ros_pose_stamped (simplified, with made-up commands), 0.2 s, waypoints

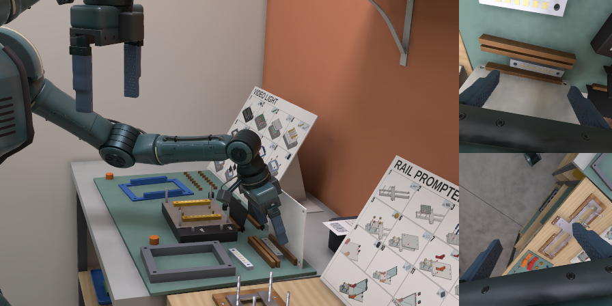R 333 -270 444, 0 0 -100, 43 90 0, 110. L 640 189 61, 36 10 -93, -26 96 0, 106. Base. Camera 431 -1147 620, 8 96 -28, 100 -7 4
right_pose: {position: {x: 0.3326, y: -0.2695, z: 0.4442}, orientation: {x: 0.218, y: 0.976, z: -0.001, w: 0.002}}
right_gripper: {position: 0.1100}
left_pose: {position: {x: 0.6398, y: 0.1888, z: 0.0610}, orientation: {x: -0.130, y: 0.973, z: 0.025, w: 0.187}}
left_gripper: {position: 0.1065}
base: {forward: 0.0000, left: 0.0000, turn_left: 0.000}

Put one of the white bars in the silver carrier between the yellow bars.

right_pose: {position: {x: 0.3327, y: -0.2696, z: 0.4441}, orientation: {x: 0.213, y: 0.977, z: -0.004, w: 0.003}}
left_pose: {position: {x: 0.6400, y: 0.1887, z: 0.0403}, orientation: {x: -0.133, y: 0.973, z: 0.021, w: 0.188}}
base: {forward: 0.0000, left: 0.0004, turn_left: 0.000}
